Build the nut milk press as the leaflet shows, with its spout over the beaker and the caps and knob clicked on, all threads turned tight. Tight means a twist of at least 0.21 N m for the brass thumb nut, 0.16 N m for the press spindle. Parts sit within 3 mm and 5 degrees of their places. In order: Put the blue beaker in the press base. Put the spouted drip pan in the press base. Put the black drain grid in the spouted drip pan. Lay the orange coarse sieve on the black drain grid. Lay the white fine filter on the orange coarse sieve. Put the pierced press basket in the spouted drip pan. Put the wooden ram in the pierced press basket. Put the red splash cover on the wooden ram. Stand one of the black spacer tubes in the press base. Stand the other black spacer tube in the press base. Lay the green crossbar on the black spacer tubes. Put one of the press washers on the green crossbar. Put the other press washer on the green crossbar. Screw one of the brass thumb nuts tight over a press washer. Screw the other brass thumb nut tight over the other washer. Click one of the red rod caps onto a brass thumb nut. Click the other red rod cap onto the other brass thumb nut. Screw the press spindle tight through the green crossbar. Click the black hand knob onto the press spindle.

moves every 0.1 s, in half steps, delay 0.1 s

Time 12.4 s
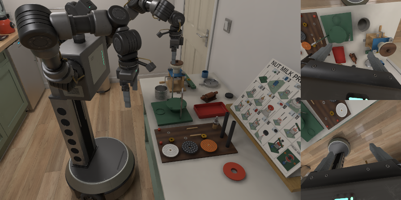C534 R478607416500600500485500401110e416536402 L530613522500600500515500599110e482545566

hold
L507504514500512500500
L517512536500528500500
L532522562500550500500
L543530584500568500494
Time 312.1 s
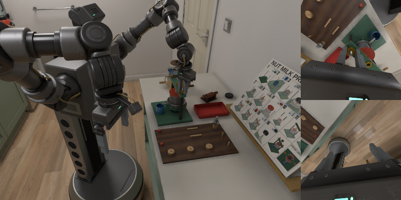C534 R471607362500600500463500407110e407536362 L538640477500600500435500576025e519546533

hold
hold
L498500496500506500500
L498500496500512500500
hold
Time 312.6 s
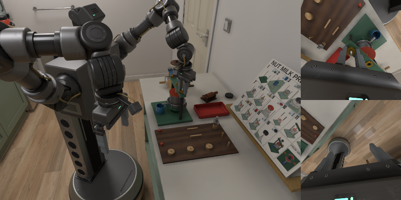C534 R471607362500600500463500407110e407536363 L538640477500600500437500577025e519547533

hold
hold
L498500496500508500500
L498500496500512500500
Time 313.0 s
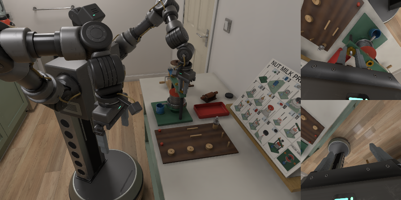C534 R471607362500600500463500407110e407536363 L538640477500600500440500580025e519546533

L498500496498512501500
hold
hold
L498500496500502500511
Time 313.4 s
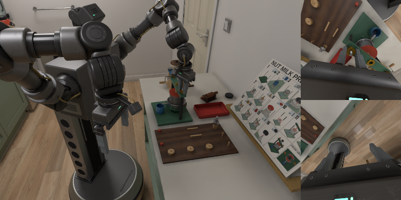C534 R471607362500600500463500407110e407536363 L538640477500600500444500583025e519546533

hold
hold
hold
hold
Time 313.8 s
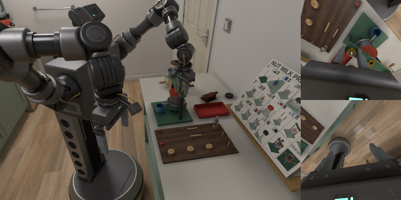C534 R470607361500600500463500407110e407536363 L538640476500600500445500583036e519546533

hold
hold
L500478500
L499456498
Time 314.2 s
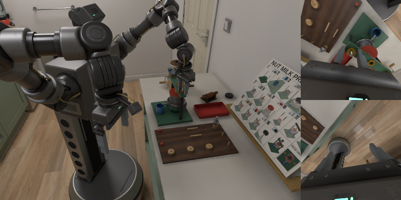C534 R471607362500600500463500407110e407536363 L538640476500600500445500584036e518546533

L492438488
L481444474500498500500
L466476448
L456516428500498500500
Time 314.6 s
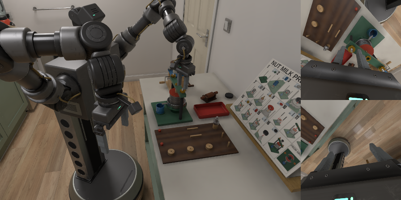C534 R470607362500600500463500407110e407536363 L535630472501600500444500583036e513541530

L450554420500496500500
L454570424500496500497
L455580431498496501500
L457582434498496501500
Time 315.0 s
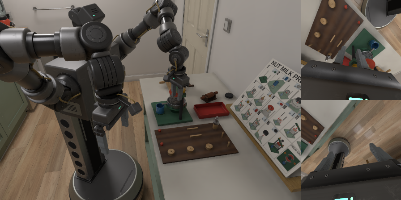C534 R471607361500600500463500407110e407536363 L527640458500600501443500582033e515546519

L457582434498496501500
L459584433500496500500
L459584433500496500500
L460584435497496499497
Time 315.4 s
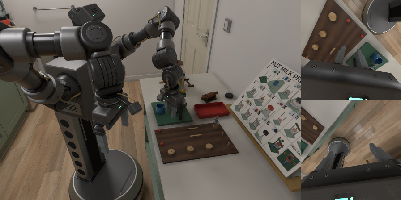C534 R471607362500600500463500407110e407536363 L518658444500600501440499580033e517560501

L461584437497496499500
L462580440
L467566449500498500500
L475550461500498500500
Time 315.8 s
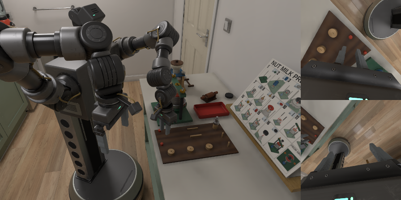C534 R471607362500600500463500407110e407536363 L512672433500600500438500579030e515569490

L486526480
L495510494
hold
hold
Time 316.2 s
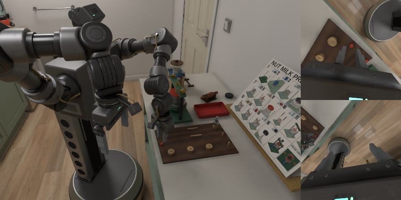C534 R471607361500600500463500407110e407536363 L509677429500600500438500578030e513575484

hold
L498522501
L499542503e516540497
L499554503e523558498
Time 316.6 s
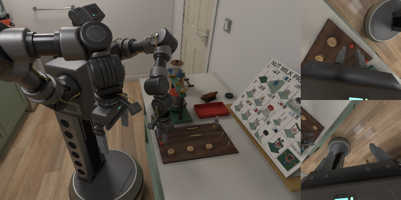C534 R470607362500600500463500407110e407536363 L509679429500600500438500578030e513576484

L501546502
L501532502
L500516500
hold
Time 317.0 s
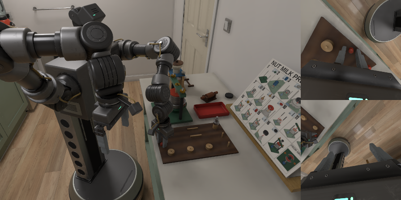C534 R471607362500600500463500407110e407536362 L509687429500600500438500578030e516585483

hold
hold
L500500500500500500470
hold
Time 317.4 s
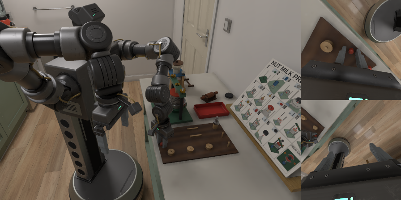C534 R471607362500600500463500407110e407536362 L509688429500600500438500578030e516585483

hold
hold
hold
hold
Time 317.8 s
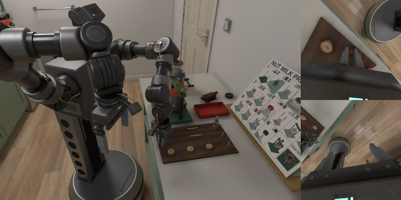C534 R471607362500600500463500407110e407536362 L509688429500600500438500578014e516586483

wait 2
L503472505
L505442511
L518412527
L526402545
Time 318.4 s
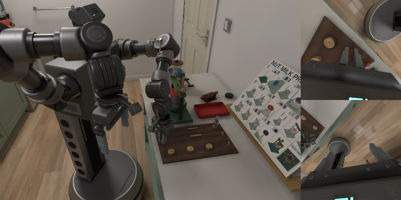C534 R471607361500600500463500407110e407536362 L510681430500600500438500578014e516582484

L534396557500498500500
L535396559
L535398559
L537398558501498502500
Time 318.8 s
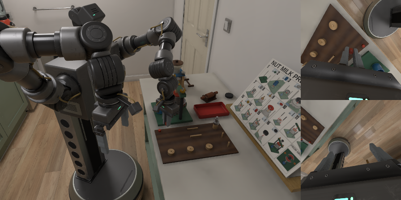C534 R471607362500600500463500407110e407536362 L517658443500600499437501578014e519564501

L539400561
L541406567
L547412575502498499500
L550424580
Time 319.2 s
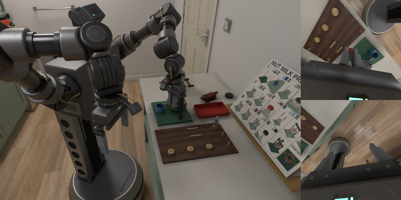C534 R471607362500600500463500407110e407536362 L525640455500600499436501577014e519552517

L556436588
L555452591e497468586
L550470580500498500500e497478572
L539484563
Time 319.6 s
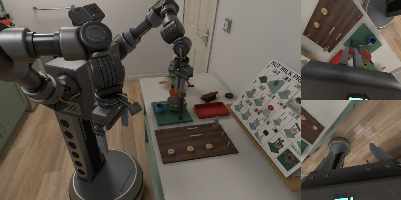C534 R471607362500600500463500407110e407536362 L535629472500600499436501577014e518545533

L524494535
hold
L500500500
hold
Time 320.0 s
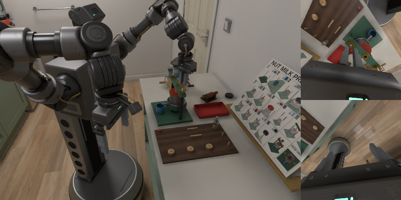C534 R471607362500600500463500407110e407536362 L538629477500600499435501576014e518545537

hold
L500502500
L500508500
L499512498
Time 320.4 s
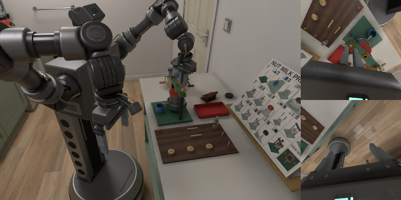C534 R471607362500600500463500407110e407536362 L538629477500600499435501576014e518545537

L499512498
L499512498
L500512500501500502500
L500512500
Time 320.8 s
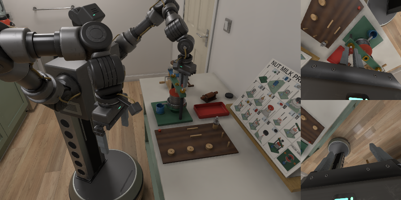C534 R471607362500600500463500407110e407536362 L538632477500600500435500576014e520547536

L500510500
L499510498
L498510501
L500510500
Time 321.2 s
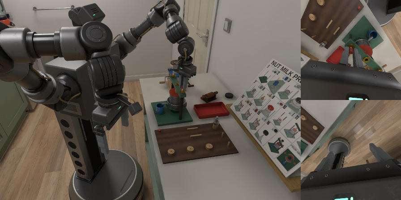C534 R471607362500600500463500407110e407536362 L538633476499600500435500576014e520547536

L500512500
L500510500
hold
hold
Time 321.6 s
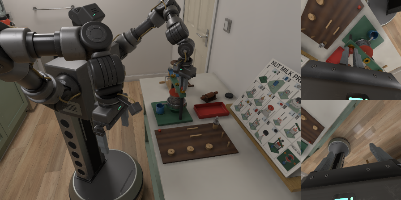C534 R471607362500600500463500407110e407536362 L538635476500600500435500576014e521548536

hold
L498506501
L498510501
L498514501
L500518500
L500520500
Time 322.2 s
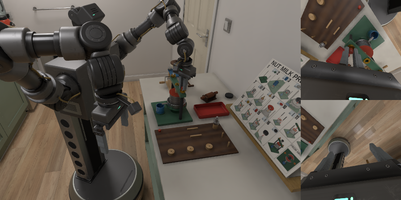C534 R470607362500600500463500407110e407536362 L538635476500600500435500576014e521548536

L500524500
hold
hold
hold
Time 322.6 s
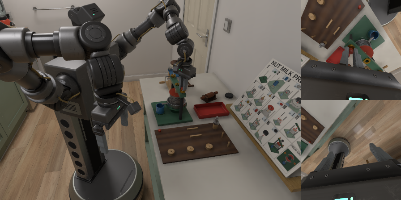C534 R470607362500600500463500407110e407536362 L538635477500600500435501576014e521549536

L497510499
L497500499
L497496499
hold
hold
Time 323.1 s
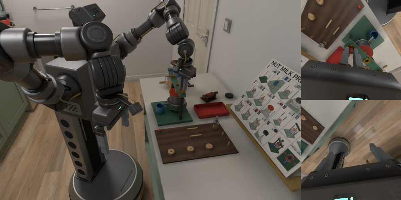C534 R471607362500600500463500407110e407536363 L538635477499600500435499576014e521549536

hold
hold
L498500501
hold
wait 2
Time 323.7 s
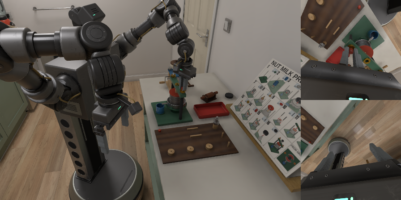C534 R471607362500600500463500407110e407536363 L538635477500600500435500576014e521549536

L500500500500500500500
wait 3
L500500500500500500513
hold
hold
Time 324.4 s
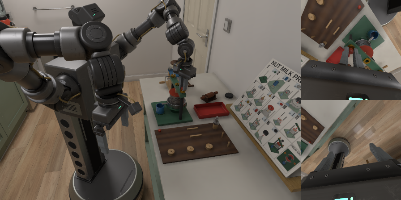C534 R471607362500600500463500407110e407536362 L538635477500600500435500576022e521549536

hold
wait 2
L498474501
L491454495
L469470477
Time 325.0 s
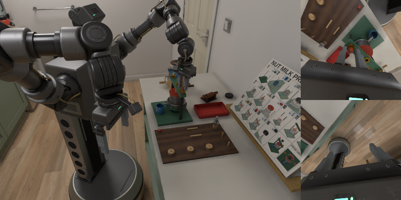C534 R471607362500600500463500407110e407536362 L538633477500600500435500576027e521548536

L442512459
L433558453502502499500
L438584455
L445598460500504500500
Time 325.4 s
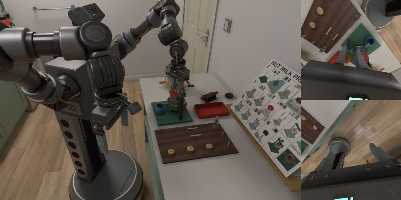C534 R470607362500600500463500407110e407536362 L528636469500600500436500577027e520548531

L447600464498502501503
L447600464498502501500
L447600464500502500500e513558431
L447602464e506560426
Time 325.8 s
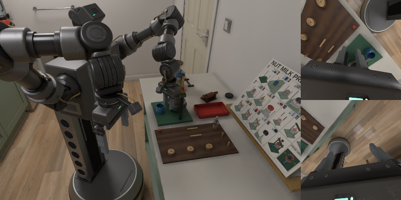C534 R471607362500600500463500407110e407536362 L518656462500600500437500578030e525558519

L449598464500502500500
L459582471
L470560479
L483532488
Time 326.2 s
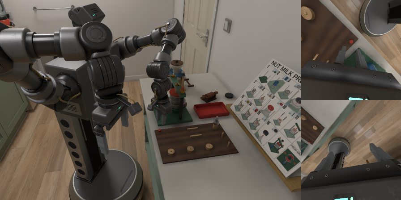C534 R471607361500600500463500407110e407536362 L509674455500600501438499578030e526570505

hold
hold
L501500502
hold
L501512502
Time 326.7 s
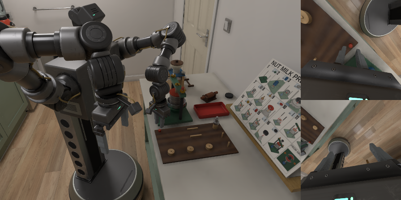C534 R470607362500600500463500407110e407536362 L507677454500600500438500578030e526574503

L501534502
L503550501500502500500
L503552501
L503538501
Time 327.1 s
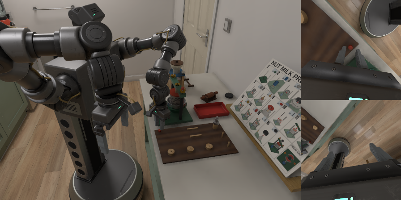C534 R470607362500600500463500407110e407536362 L507682454500600500438500578030e527578501

L500522500
L500510500
hold
hold
